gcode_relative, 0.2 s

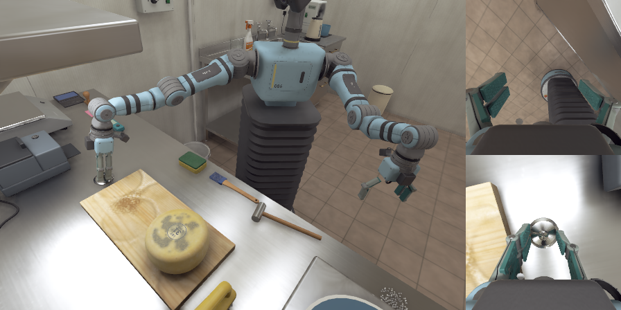R 360 -705 39, 14 -22 -97, -84 -54 0, 48. L 552 212 81, 0 0 -100, 0 -100 0, 120. Camera 1026 -328 639, -78 10 -62, 8 100 5

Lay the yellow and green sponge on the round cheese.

T1 G91 G1 X0.2 Y-0.3 Z5.7
